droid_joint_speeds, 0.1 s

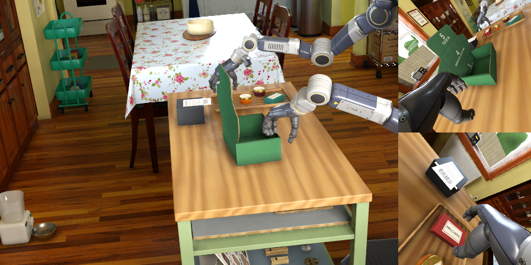R joints 36 57 -35 47 27 -58 -19, 679 -439 78, 1 -24 -97, 100 6 0, 72, tips 15 3 124, 23 91 125, 6 90 125, -10 40 66, -22 39 59. L joints 60 51 -59 88 76 -75 -38, 538 246 152, 11 -13 -99, -66 73 -17, 52, tips 15 -13 125, 21 -80 125, 4 -80 125, -13 -81 122, -28 -82 109. Torso joints 667. Base. Camera 778 1797 866, 1 -91 -40, -100 2 -7

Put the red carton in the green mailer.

[-0.01, -0.09, -0.01, -0.04, -0.03, 0.12, 0.00, 0.32, 0.000, 0.000, 0.000, 0.000, 0.000, 0.000, 0.000, -0.010, 0.000, 0.001, -0.001, -0.010, 0.000, 0.000, 0.000, 0.00, 0.00, 0.00, 0.00, 0.00, 0.00, 0.00, 0.46, 0.000, 0.000, 0.000, 0.000, 0.000, 0.000, 0.000, 0.000, 0.000, 0.000, 0.000, 0.000, 0.000, 0.000, 0.000, 0.000, 0.000, 0.000, 0.00]
